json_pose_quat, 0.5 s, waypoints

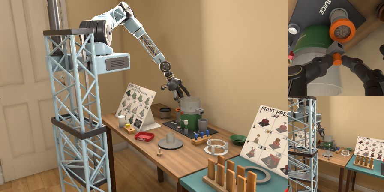R 736 23 177, 25 -33 -91, 91 40 10, 12, tips 0 -17 173, 30 96 175, 0 19 177, -30 95 176. Camera -667 -1169 707, 64 73 -25, 74 -67 -5
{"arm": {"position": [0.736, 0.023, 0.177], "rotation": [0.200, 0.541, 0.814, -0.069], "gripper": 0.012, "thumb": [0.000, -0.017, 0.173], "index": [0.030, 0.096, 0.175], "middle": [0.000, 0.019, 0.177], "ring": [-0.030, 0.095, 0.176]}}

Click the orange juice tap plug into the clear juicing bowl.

{"arm": {"position": [0.734, 0.023, 0.147], "rotation": [0.202, 0.467, 0.859, -0.050], "gripper": 0.000, "thumb": [0.000, 0.010, 0.159], "index": [0.030, 0.095, 0.175], "middle": [0.000, -0.029, 0.149], "ring": [-0.030, 0.095, 0.175]}}
